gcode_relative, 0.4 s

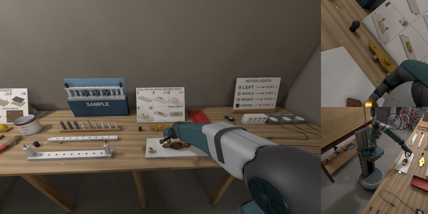R 496 244 905, 0 0 -100, 89 46 0, 13, tips 16 27 124, 15 67 126, 7 44 70. Base. Head 12 31. Camera 28 191 1451, 84 17 -52, 20 -98 0

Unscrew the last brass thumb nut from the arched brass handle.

G91 G1 X0.0 Y0.0 Z0.0 A0.0 B0.0 C0.0 S0.0
M100 (thumb) -3.6 8.9 -1.6
M100 (index) 2.6 -9.4 -2.9
